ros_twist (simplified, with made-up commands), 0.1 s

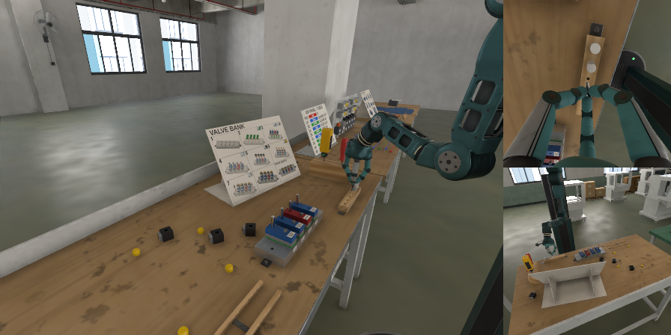R 353 -217 86, 0 0 -100, -92 40 0, 5, tips 0 -9 152, 10 6 152, -10 6 152. Base. Camera 224 733 493, 49 -79 -38, -85 -53 1

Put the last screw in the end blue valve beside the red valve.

twist: {linear: {x: 0.068, y: 0.182, z: 0.116}, angular: {x: -0.01, y: -0.01, z: 0.61}}
gripper: {position: 0.000}
thumb: {thumb_x: 0.000, thumb_y: 0.000, thumb_z: 0.000}
index: {index_x: 0.000, index_y: 0.000, index_z: 0.000}
middle: {middle_x: 0.000, middle_y: 0.000, middle_z: 0.000}
cmd_vel: {linear: {x: 0.000, y: 0.000}, angular: {z: 0.00}}
